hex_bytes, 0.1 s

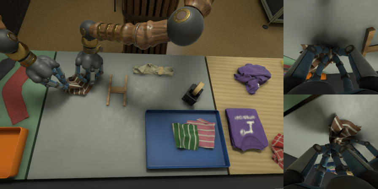R -341 704 324, 36 92 -13, 86 -27 43, 0, tips 0 -9 180, 11 1 182, 1 9 183, -9 0 183. L -240 774 395, -18 91 -39, 89 31 32, 24, tips 0 21 179, 23 0 179, 0 -23 179, -24 0 179. Base. Camera 800, 6 93 37, 100 -7 0

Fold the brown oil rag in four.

800800800800800800FFF800800800800800800800800800800800800800800800800800800ECD8007E68017E8800801800816801812800801800800800
